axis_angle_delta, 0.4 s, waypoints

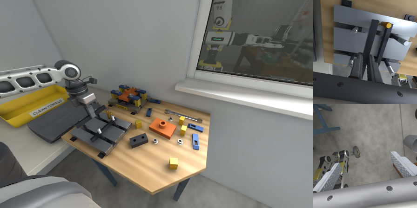R 269 -419 206, 0 0 -100, -7 -100 0, 110. L 308 466 117, 0 -1 -100, -3 -100 1, 11. Base. Camera 118 37 456, 71 34 -61, 43 -90 0

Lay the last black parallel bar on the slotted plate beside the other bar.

right position: -0.1 0.0 0.0
left position: 0.2 0.5 -4.4; rotation: 0.44 -0.03 0.90 2.1; gripper: 0.0
base: 0.0 0.0 0.0
